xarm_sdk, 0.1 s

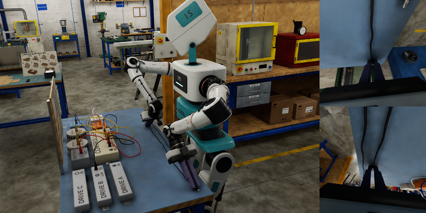R 283 -237 17, 5 -71 -71, 100 7 0, 12. L 261 459 17, -14 69 -71, -98 -20 0, 12. Base. Camera 659 1348 720, -26 -90 -34, -95 29 -4
right.set_servo_cartesian([282.6, -236.9, 17.1, -179.9, 45.1, 94.2])
right.set_gripper_position(78)
left.set_servo_cartesian([260.8, 459.4, 17.0, -179.9, 45.0, -78.7])
left.set_gripper_position(77)
base.move(0.0, 0.0, 0.0)

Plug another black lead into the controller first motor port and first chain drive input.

right.set_servo_cartesian([285.8, -235.0, 34.2, -180.1, 44.7, 93.8])
right.set_gripper_position(0)
left.set_servo_cartesian([263.6, 457.8, 27.6, -180.2, 44.8, -78.8])
left.set_gripper_position(0)
base.move(-0.1, 0.0, 0.0)
